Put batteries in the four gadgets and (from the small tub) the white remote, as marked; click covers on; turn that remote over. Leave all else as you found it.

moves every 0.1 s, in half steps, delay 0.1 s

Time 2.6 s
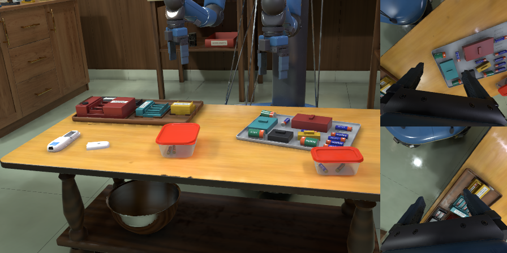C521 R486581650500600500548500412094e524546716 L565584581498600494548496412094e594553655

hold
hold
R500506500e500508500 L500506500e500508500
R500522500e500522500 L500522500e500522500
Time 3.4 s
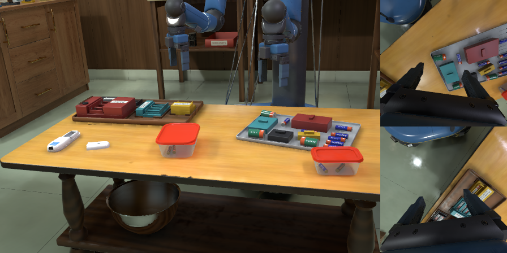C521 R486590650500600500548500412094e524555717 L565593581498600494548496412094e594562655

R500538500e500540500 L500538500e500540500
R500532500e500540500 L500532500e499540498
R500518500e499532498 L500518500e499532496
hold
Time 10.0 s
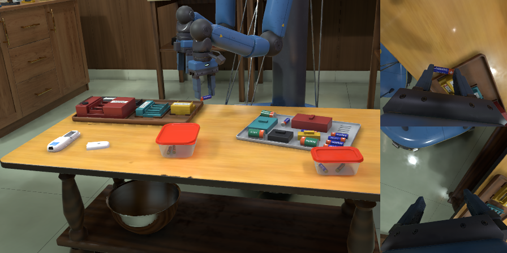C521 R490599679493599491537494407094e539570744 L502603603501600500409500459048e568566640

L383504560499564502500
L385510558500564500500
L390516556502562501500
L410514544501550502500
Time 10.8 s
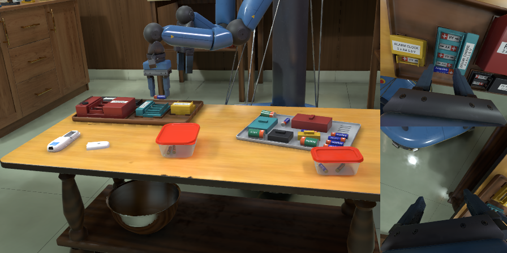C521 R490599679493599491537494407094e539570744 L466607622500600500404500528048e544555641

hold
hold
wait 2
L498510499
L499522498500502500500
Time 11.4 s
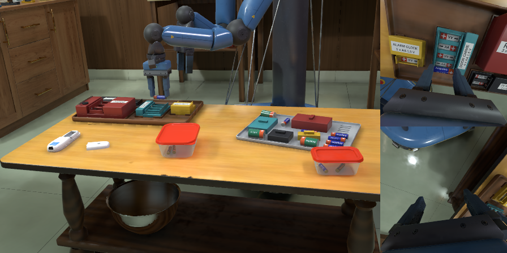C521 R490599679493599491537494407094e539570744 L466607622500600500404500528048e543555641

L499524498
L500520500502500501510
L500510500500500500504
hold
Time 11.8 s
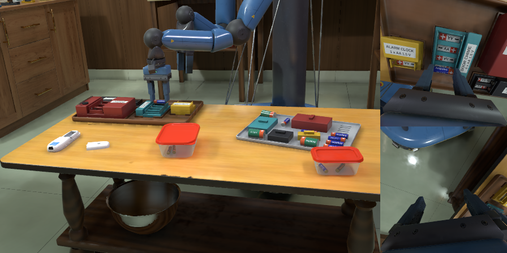C521 R490599679493599491537494407094e539570744 L466612622500600500404500529048e543555640

L500498500500500500500
hold
hold
hold
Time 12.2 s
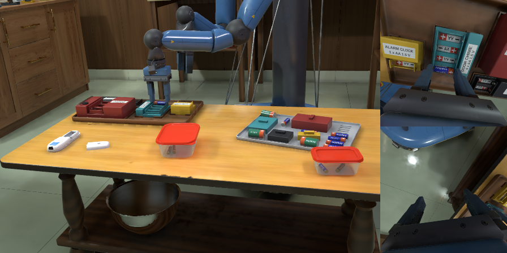C521 R490599679493599491537494407094e539570744 L466612622500600500404500529052e543555640

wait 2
L500490500
L500484500500500500468
L499488502
hold
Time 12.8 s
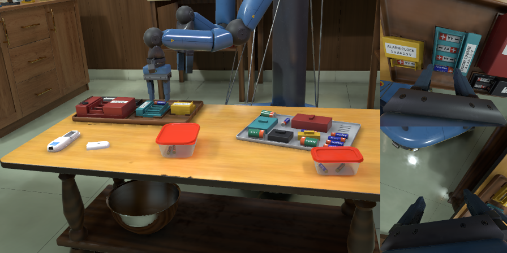C521 R490599679493599491537494407094e539570744 L466610622500600500404500529052e543555640

L499500502
L500504500
L500508500
L500514500
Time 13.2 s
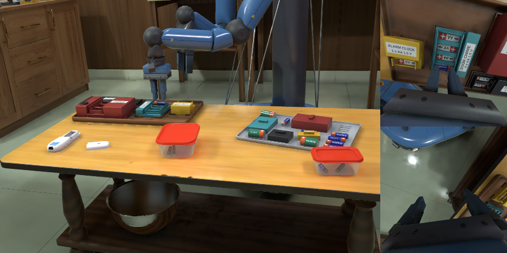C521 R490599679493599491537494407094e539570744 L466611622500600500404500529020e543555640

L500518500
L500522500
L500524500
L500528500
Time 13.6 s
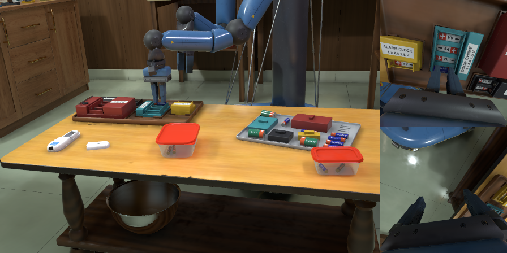C521 R490598679493599491537494407094e539570744 L465614622500600500404500529020e543554640

L502524501
hold
hold
L502524501
L502520501
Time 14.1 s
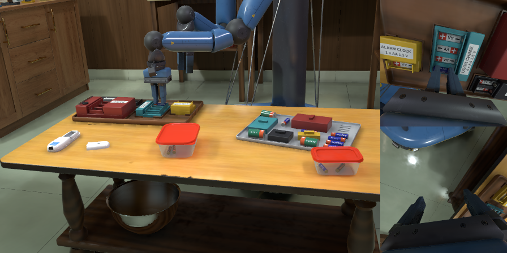C521 R490598679493599491537494407094e539570744 L465614622500600500404500529020e543554640

L500498500
L505472497500498500538
L524444486500486500500
L549438470500472500500
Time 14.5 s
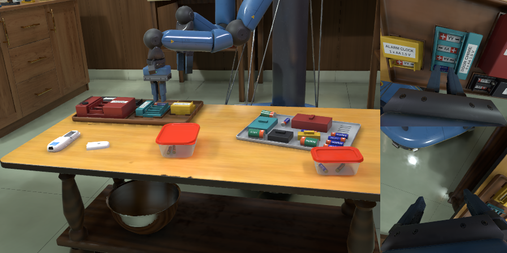C521 R489599679493599491537494407094e539570743 L467608621500600500403500525020e545556640

L577464450500456500500
L597492437500442500500
L607504431500436500500
L610504430501436498500
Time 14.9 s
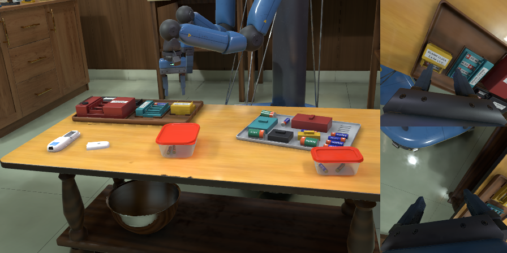C521 R490599679493599491537494407094e539570743 L487604608499600500401499485058e559563638

L610504430501436498500
L610504430501436498500
L610504430501436498500
L610504430498434499500
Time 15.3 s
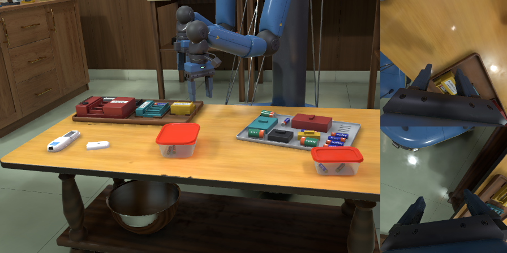C521 R490599679493599491537494407094e539570744 L510604593499600501419500441058e573567638

L610504430498434499500
L610504430501436498500
L610504430501436498500
L610504430499436498500
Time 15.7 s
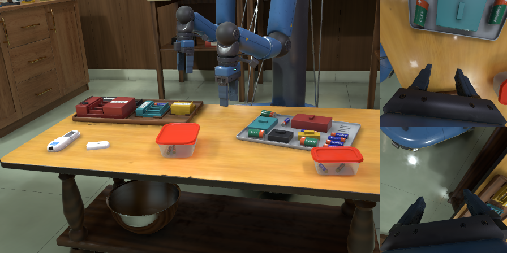C521 R490599679493599491537494407094e539570744 L534605578499600501456500410058e582568638

L610504430499436498500
L610502430501434498500
L610502428501434498500
L610502430499436498500
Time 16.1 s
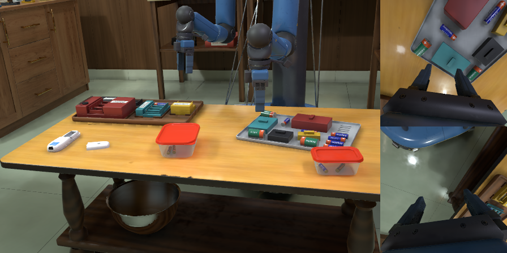C521 R490599679493599491537494407094e539570744 L557606562499600501504501400058e586568634

L608500429498436499500
L608498429498436499500
L610500428501436498500
L610506428501436498500
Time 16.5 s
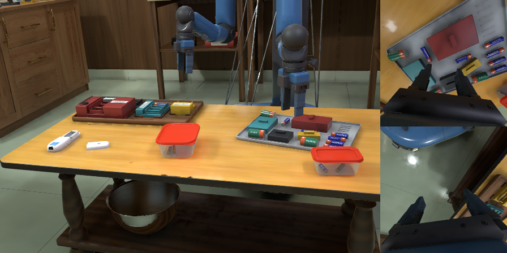C521 R490599679493599491537494407094e539570744 L581606547499600500550501413058e590566624

L608514429499436498500
L602520434499438498500
L584518448498452499500
L560512462498466499500
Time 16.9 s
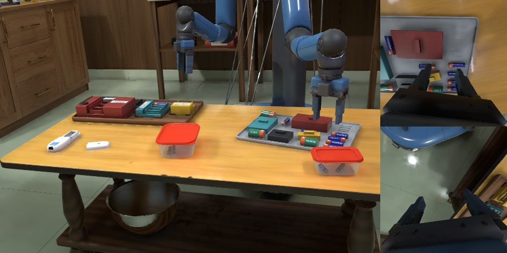C521 R490599679493599491537494407094e539570744 L602610533499600500581501442058e596561612

L530506479501482498500
L508500492501494498500
hold
L500500500
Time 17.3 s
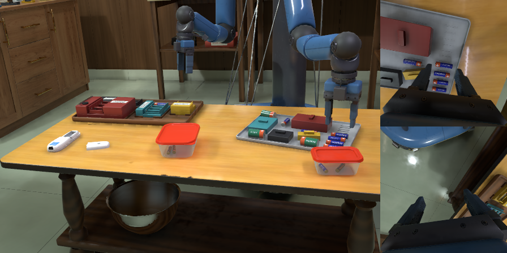C521 R490599679493599491537494407094e539570744 L606610530500600500586500449058e597559609

hold
hold
hold
L502516501
L503532503
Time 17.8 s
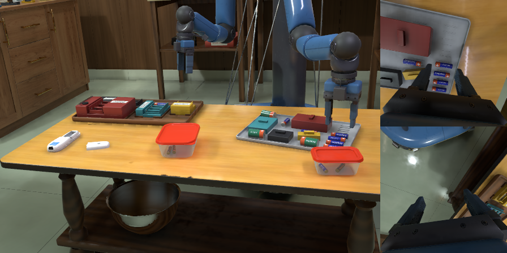C521 R490599679493599491537494407094e539570744 L606612531500600500586500449058e597560610

L503534503
L502526501
L500514500
hold
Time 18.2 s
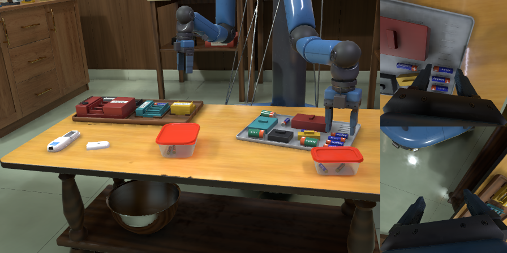C521 R490599679493599491537494407094e539570744 L606618531500600500586500449058e598560610

hold
L500500500498498499460
L500500500500498500460
L500498500500500500460
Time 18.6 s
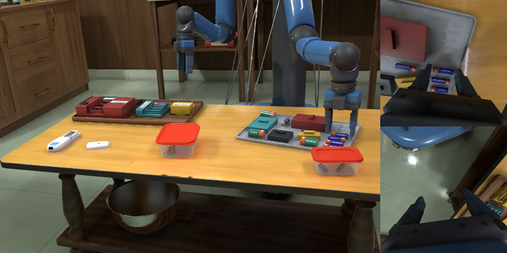C521 R490599679493599491537494407094e539570744 L606618531500600500586500450048e597560610

L500498500499500502460
L500500500500500500490
L500500500500500500490
L500498500500500500490
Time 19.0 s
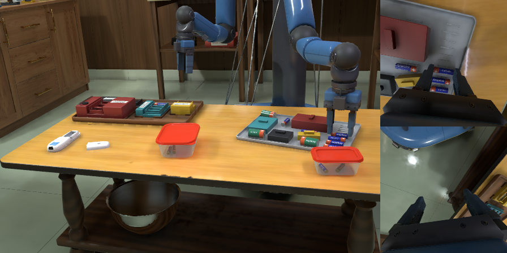C521 R490599679493599491537494407094e539570744 L606618531500600500586500449048e598560610

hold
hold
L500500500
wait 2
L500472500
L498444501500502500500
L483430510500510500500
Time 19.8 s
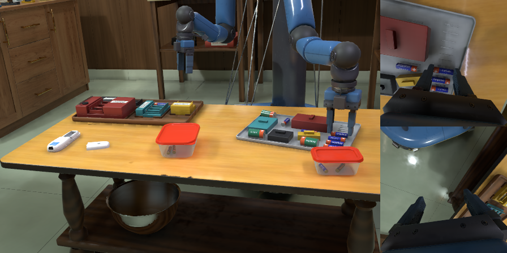C521 R490599679493599491537494407094e539570744 L606614531500600500586500449048e597560610

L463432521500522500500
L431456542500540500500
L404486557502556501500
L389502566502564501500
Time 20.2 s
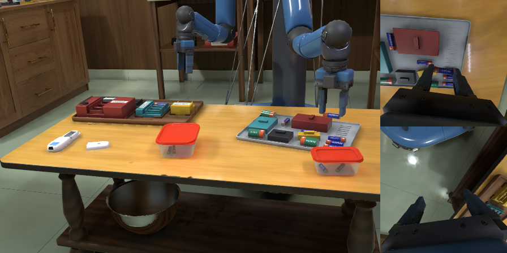C521 R490599679493599491537494407094e539570744 L592602539500600499568499427038e593563617

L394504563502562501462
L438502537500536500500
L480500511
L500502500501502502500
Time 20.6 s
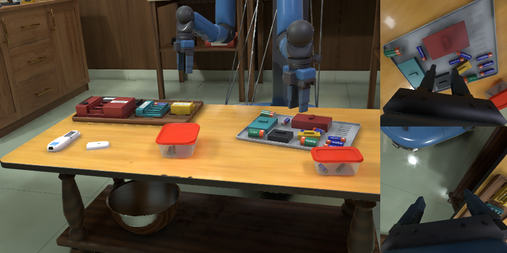C521 R490599679493599491537494407094e539570744 L578603548500600499545499411022e589566624

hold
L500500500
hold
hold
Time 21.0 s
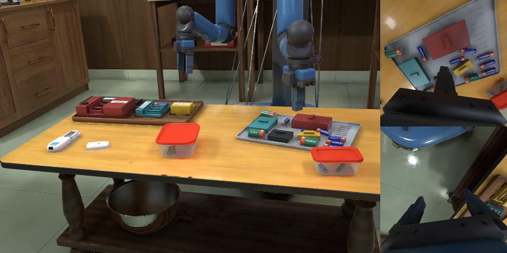C521 R490599679493599491537494407094e539570744 L578603548499600500544500410000e589566624

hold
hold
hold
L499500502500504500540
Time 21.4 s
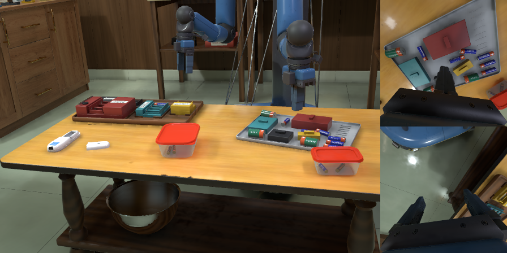C521 R490599679493599491537494407094e539570744 L578603548499600500544500410000e589566624

L497504512500522500540
L493510525500544500540
L490514539500568500540
L488518546500586500539
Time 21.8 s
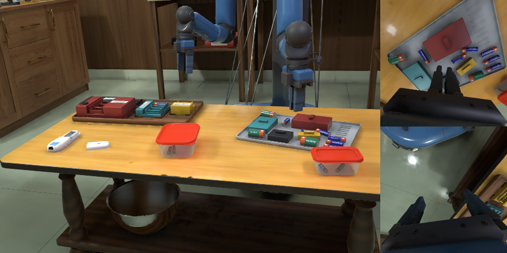C521 R490599679493599491537494407094e539570744 L577604552500600500522500402026e589567629

L487522550500592500500
L487524548500588500500
L490520539500570500500
L493514527500550500500
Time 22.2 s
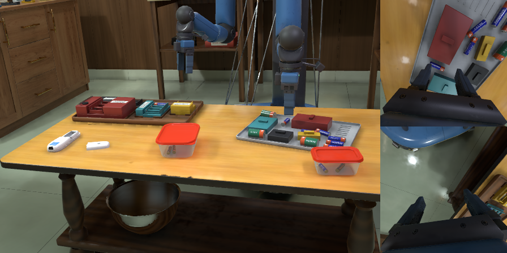C521 R490599679493599491537494407094e539570744 L574609562500600500458500409058e590569639

L496506514500526500500
L499502504500508500500
L500500500
hold
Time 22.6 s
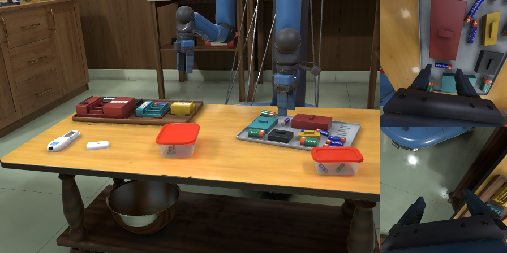C521 R490599679493599491537494407094e539570744 L574611565500600500443500418058e590569641

hold
L499516502500498500500
L499532504500496500500
L499534504
L500526500
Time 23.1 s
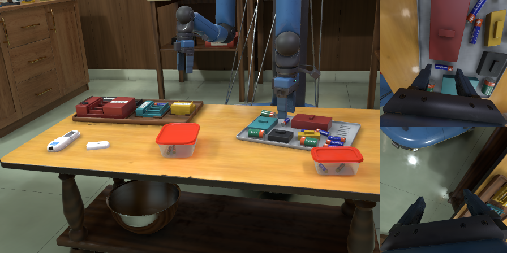C521 R490599679493599491537494407094e539570744 L573615565500600500444500417058e591570642

L500514500
hold
hold
L500500500500500500460
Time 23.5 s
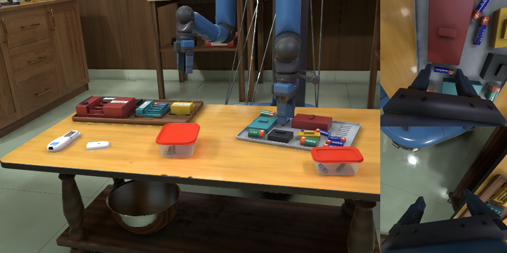C521 R490599679493599491537494407094e539570744 L574618565500600500445500417058e591570642

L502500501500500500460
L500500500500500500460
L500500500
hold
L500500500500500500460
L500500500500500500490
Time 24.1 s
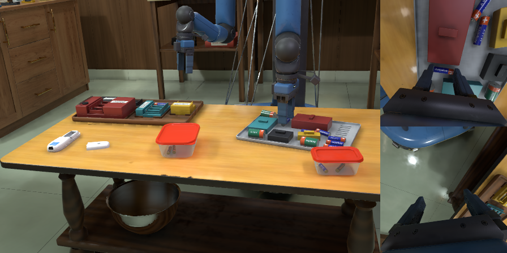C521 R490599679493599491537494407094e539570744 L574618565500600500445500417048e591570642

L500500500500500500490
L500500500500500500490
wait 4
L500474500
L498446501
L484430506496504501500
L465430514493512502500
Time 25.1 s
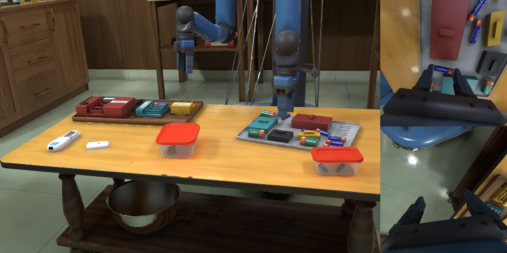C521 R490599679493599491537494407094e539570744 L572608566500600498444499417048e590570642

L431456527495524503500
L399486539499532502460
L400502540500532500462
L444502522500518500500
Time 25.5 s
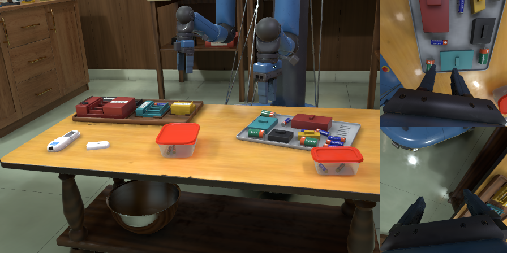C521 R490599679493599491537494407094e539570744 L554603573499600496428496431038e588570643

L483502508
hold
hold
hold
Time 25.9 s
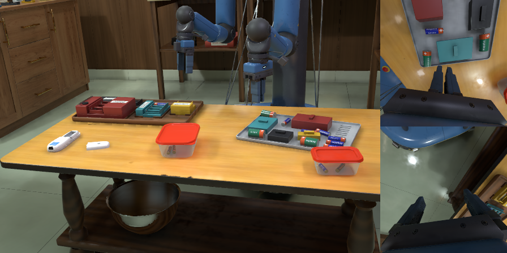C521 R490599679493599491537494407094e539570744 L552603574498600496426496432000e588570643

L522502479500496500522
L547506455500492500500
L570510432502488499500
L584512417502486499500
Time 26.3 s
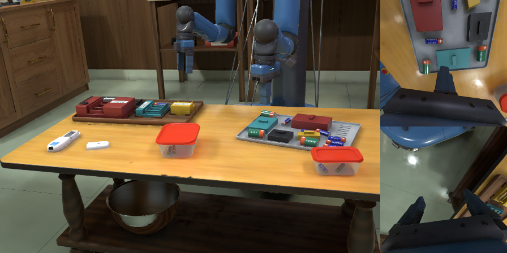C521 R490599679493599491537494407094e539570744 L561604565499600497430497428006e588569638

L590512410501486498500
L592512411501486498500
L592514411501484498500
L592514411501484498500
